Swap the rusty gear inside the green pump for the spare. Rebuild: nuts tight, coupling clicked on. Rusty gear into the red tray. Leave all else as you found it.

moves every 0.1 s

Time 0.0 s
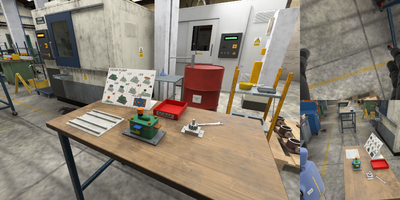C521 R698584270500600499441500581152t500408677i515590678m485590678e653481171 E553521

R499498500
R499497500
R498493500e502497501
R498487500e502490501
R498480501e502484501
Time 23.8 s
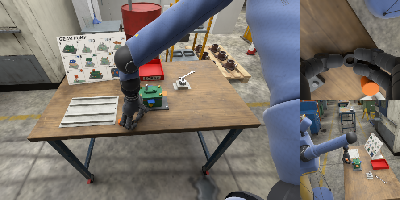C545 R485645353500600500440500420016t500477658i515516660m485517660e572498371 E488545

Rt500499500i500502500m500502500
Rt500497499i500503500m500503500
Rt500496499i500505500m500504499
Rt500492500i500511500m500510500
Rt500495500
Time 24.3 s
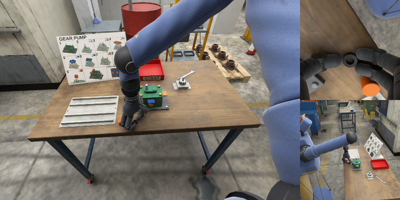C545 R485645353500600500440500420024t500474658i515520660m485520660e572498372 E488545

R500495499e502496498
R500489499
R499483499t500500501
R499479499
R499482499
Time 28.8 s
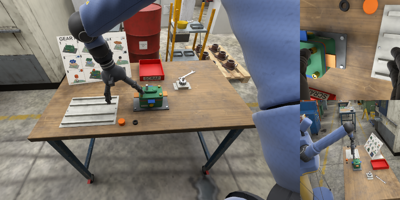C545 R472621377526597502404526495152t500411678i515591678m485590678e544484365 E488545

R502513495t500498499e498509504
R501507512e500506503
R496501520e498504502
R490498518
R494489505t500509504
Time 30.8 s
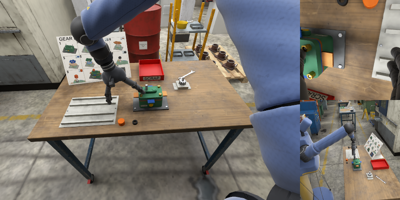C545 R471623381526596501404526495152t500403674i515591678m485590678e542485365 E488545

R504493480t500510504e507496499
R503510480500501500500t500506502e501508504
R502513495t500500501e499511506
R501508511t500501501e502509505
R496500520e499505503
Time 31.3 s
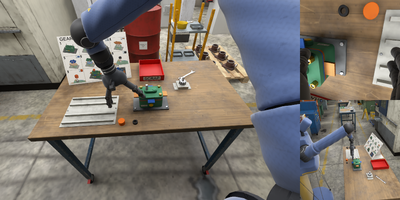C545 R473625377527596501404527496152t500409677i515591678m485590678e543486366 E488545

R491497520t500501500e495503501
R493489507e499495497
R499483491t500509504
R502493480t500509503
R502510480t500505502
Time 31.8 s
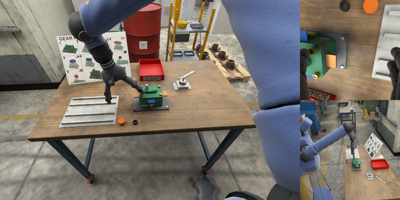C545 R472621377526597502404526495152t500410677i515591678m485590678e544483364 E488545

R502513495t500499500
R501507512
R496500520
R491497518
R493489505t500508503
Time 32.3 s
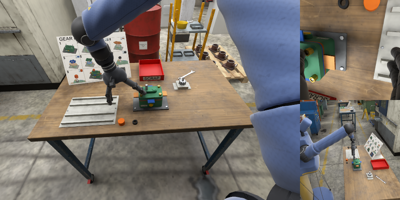C545 R472624380527596501404527497152t500401674i515591678m485590678e542486366 E488545

R500483490t500510504e507488494
R503493480t500509504e506493497
R502509481t500505502
R501513496t500499500
R501507512
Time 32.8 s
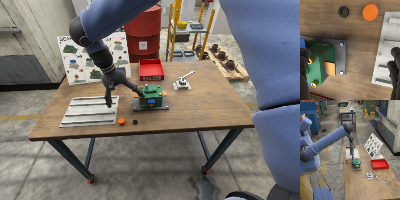C545 R473624376527596501404527496152t500409677i515591678m485590678e543485366 E488545

R496501520
R491497518
R493489504t500508503
R500483490t500510504
R503493481t500509504e507495498
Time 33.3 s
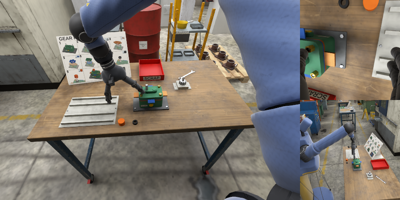C545 R472622380527596501404527495152t500405675i515591678m485590678e544484364 E488545

R502510481t500504502e501505503
R502513495t500499500
R501507511
R496501520
R490497519t500504501
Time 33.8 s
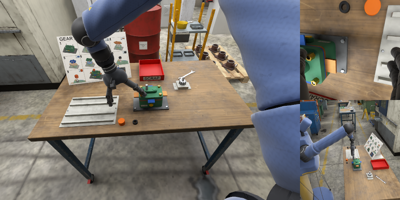C545 R473624379527596501404527497152t500402674i515591678m485590678e543486366 E488545

R493489505t500508503
R500483490t500509504
R503493480t500508504
R502510481t500504502e501506504
R502513495t500499500
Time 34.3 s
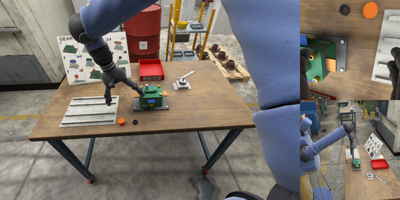C545 R473622376526596502404526495152t500409677i515591678m485590678e544484365 E488545

R501507511
R496500519
R491497519t500504501
R494489506t500508503
R501481493t500509504
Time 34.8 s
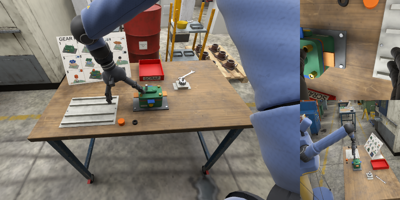C545 R472623381527596501404527496152t500404675i515591678m485590678e542485365 E488545

R504483490t500508503
Rt500503501
Rt500499500
Rt500497499
hold
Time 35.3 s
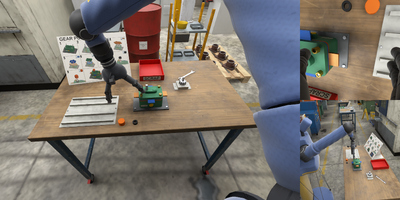C545 R473619379526597501404526495152t500409677i515591678m485590678e545483364 E488545

hold
R498508489e497505502
R497518483e495510505
R499515493500499500500
R500505510
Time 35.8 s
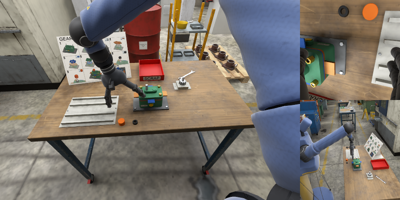C545 R472623375526596501404526495152t500406675i515591678m485590678e543485365 E488545

R496500518
R491498518t500506503
R493489504t500509504
R500482490t500511505
R503493480e507494498
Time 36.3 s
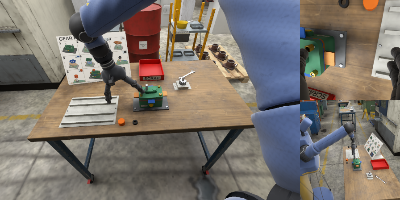C545 R472621379526596501404526494152t500408676i515591678m485590678e544484364 E488545

R502510480t500504502e501506503
R502513495t500499500e499510505
R501508511t500501500e503508505
R496501520
R490498518
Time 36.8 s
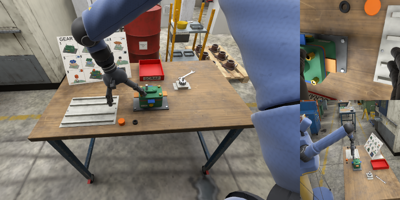C545 R473624379527596501404527496152t500402673i515591678m485590678e543486366 E488545

R493489504t500509504
R500480489t500510505
R504482478t500509504
R504493476t500504502e507495498
R501508487t500499499
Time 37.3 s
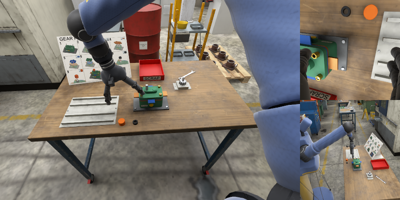C545 R473619375526597502404526494152t500411678i515591678m485590678e545482364 E488545

R499518500t500497499
R499515511
R500506516
R496498519t500501500
R491496519t500505502
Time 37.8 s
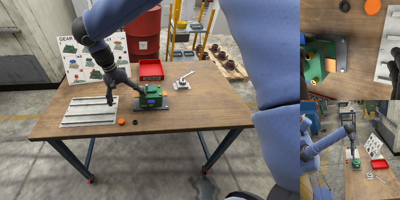C545 R473624379526596501404526496152t500402674i515591678m485590678e544486366 E488545

R492489511t500508504e497495497
R497482500t500509504e503489494
R502483482t500507503e508488494
R505493467t500501500e508494498
R503507476t500498499
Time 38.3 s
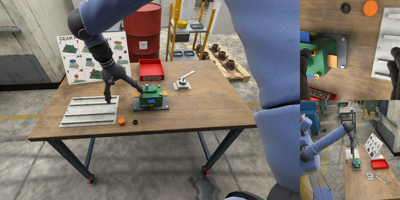C545 R473619376526597502404526495152t500411678i515591678m485590678e545482363 E488545

R500517495500500500500t500497499
R499515510
R500505517
R496499519
R491497518t500506503
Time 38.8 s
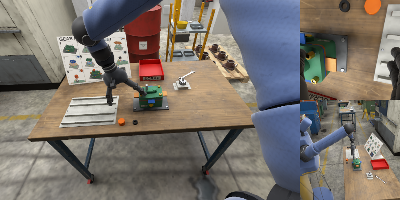C545 R473624378526596501404526496152t500402674i515591678m485590678e544486366 E488545

R492489511t500508504e496495497
R497481500t500509504e503488494
R503482481t500506502e508488494
R506493467t500501500e508495498
R503507476t500498499
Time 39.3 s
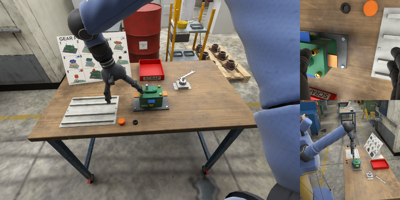C545 R473618376526597502403526495152t500411678i515591678m485590678e545482364 E488545

R500518495t500497499
R499516510
R500506517
R496498518
R491496517
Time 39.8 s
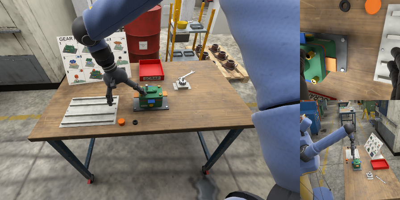C545 R473624380526597501404526496152t500402674i515591678m485590678e544486366 E488545

R492489510t500508503e496496497
R496482503t500508503e501489494
R500484499t500505502
Rt500499500
hold
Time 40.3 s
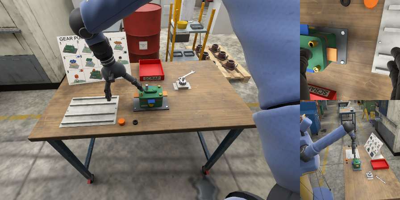C545 R472619382526597502403526495152t500410678i515591678m485590678e544483364 E488545

hold
hold
hold
R503492498
R509486496
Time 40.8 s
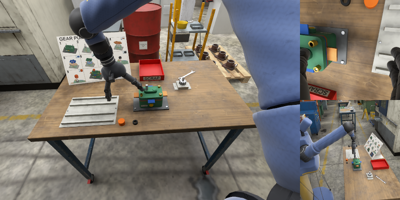C545 R472618382526597501404526495152t500409677i515591678m485590678e545482364 E488545

R521486493
R532490490
R541497489e537496499
R543503489e537498499
R537511489e531505502
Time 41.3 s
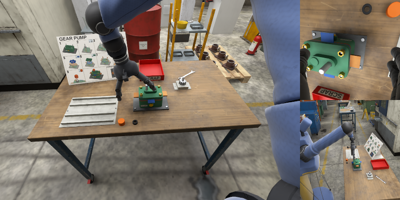C545 R489615378525597502403525495152t500409677i515591678m485590678e561478362 E488545

R528517491e523510505
R516522494
R506522499
R502514507
R502504515
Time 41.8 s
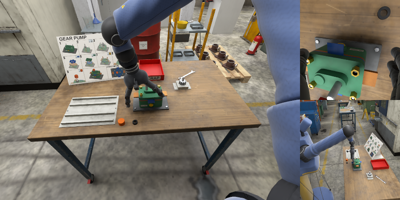C545 R497625377526597501404526495152t500406676i515591678m485590678e566484365 E488545

R497499519
R491497517t500506502
R492489504t500508504e497494497
R499482490t500510504e505488493
R502493480t500509504e507495497
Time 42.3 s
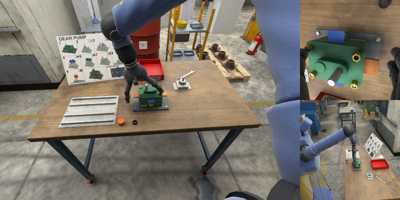C545 R496622381526597501404526495152t500407676i515591678m485590678e566482363 E488545

R502510480t500505502
R502513495t500499500
R501507511
R496501520
R490498518
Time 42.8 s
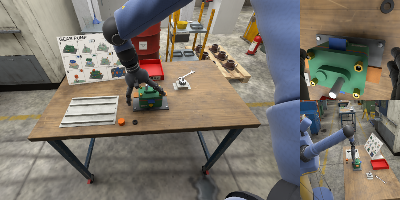C545 R497625381527596501404527496152t500401674i515591678m485590678e566484366 E488545

R492489504t500509504
R499482489t500511505
R503492480t500510504e507494496
R502510481
R502513496t500499500
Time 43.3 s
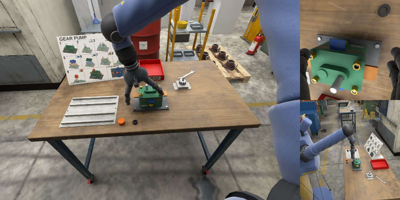C545 R497622378526597502404526495152t500409677i515591678m485590678e566482364 E488545

R501508511t500501500
R496501520
R490498518
R492488505t500510504
R499482490t500511505e507489493
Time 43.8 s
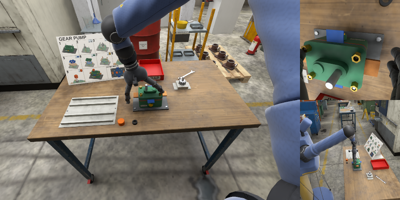C545 R496624382526596501404526495152t500403674i515591678m485590678e565484365 E488545

R502493480t500510505e507495497
R502510480e501507504
R502513496t500499500
R501507512
R496501520
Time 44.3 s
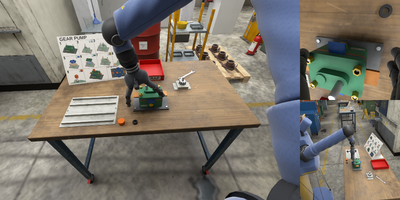C545 R498625378527596501404527496152t500404675i515591678m485590678e566484366 E488545

R490497519
R492489505t500510504
R499482490t500512505
R502493480t500511505
R502510481e501506503
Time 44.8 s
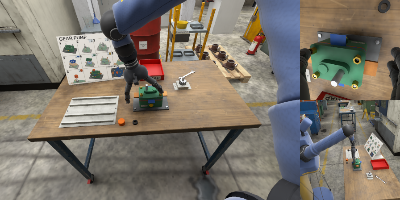C545 R497621379526597502404526494152t500411678i515591678m485590678e567482364 E488545

R502513496t500499500
R501507512t500501500
R496501520
R490498519
R493489506t500509504
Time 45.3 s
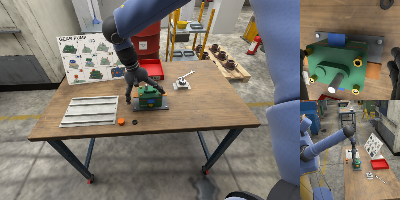C545 R496624382526596501404526496152t500401673i515591678m485590678e565484366 E488545

R501480493t500511505
R504482490t500510505
Rt500504502
Rt500498499
hold
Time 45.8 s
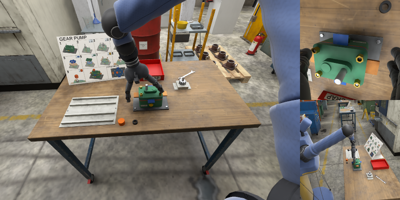C545 R497619380526597502403526495152t500412678i515591678m485590678e568481364 E488545

hold
Rt500498499
R499504493
R498514485e495508505
R499517488
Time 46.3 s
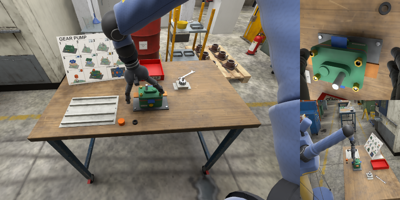C545 R497622378526597502404526495152t500406676i515591678m485590678e567482364 E488545

R501509502500501500500
R499503514t500504502
R493500519t500506503
R491494512t500509504
R497483497t500512506
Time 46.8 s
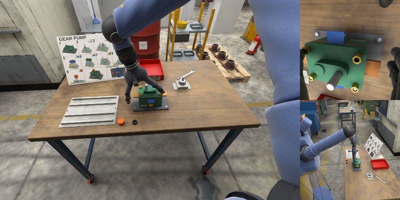C545 R496624383526596501404526496152t500402674i515591678m485590678e565484365 E488545

R502486484t500512506e507490494
R502503478t500509504
R502514487t500501500
R502511504
R499504517t500501500
